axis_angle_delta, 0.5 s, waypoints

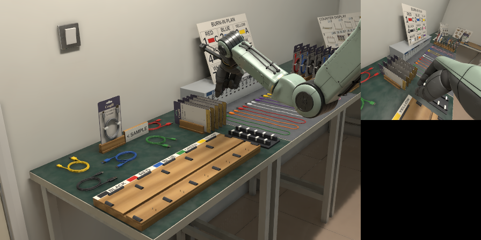R 785 18 193, 30 18 -94, 48 -88 -2, 0, tips 19 43 149, 21 70 150, 8 53 90, -13 48 80. Base. Camera -435 910 679, 80 -47 -37, -52 -85 -4

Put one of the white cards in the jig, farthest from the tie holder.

position: 4.5 -1.9 -5.7; rotation: 0.17 -0.47 -0.87 26.7; thumb: 0.0 0.0 0.0; index: 0.0 0.0 0.0; middle: 0.0 0.0 0.0; ring: 0.0 0.0 0.0
